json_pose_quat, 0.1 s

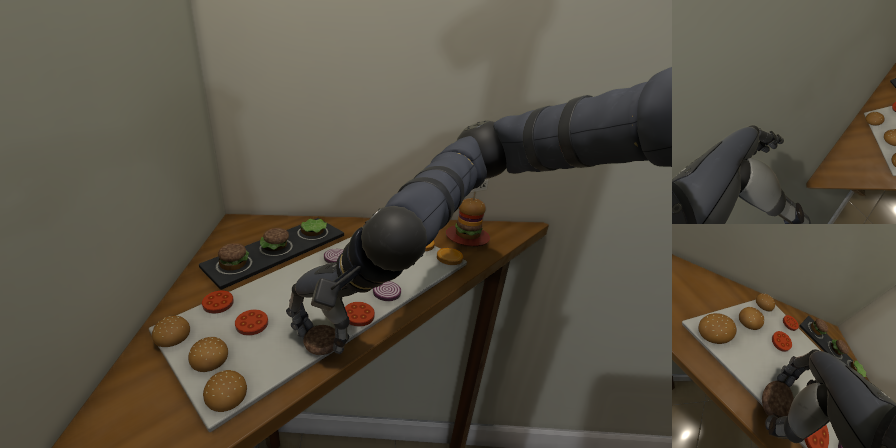R 493 -108 30, 0 0 -100, 97 -24 0, 48, tips 15 12 124, 24 74 126, 6 75 125, -10 41 62, -21 39 56. L 586 229 325, 0 0 -100, -100 0 0, 96, tips 15 12 123, 21 -106 124, 4 -106 125, -13 -107 122, -28 -104 102. Camera 292 272 443, 36 -80 -47, -91 -40 -1
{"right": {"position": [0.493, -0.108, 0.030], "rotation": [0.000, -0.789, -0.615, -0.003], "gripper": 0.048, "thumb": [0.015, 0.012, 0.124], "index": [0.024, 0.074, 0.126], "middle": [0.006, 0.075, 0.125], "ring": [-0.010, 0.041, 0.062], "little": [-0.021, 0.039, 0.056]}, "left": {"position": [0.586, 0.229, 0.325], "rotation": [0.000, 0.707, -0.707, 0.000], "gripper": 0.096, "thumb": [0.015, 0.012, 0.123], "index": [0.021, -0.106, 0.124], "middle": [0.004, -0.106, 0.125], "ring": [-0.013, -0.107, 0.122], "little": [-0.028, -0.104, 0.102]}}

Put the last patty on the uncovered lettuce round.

{"right": {"position": [0.499, -0.118, 0.043], "gripper": 0.033, "thumb": [0.015, 0.016, 0.124], "index": [0.024, 0.073, 0.125], "middle": [0.006, 0.073, 0.124]}}
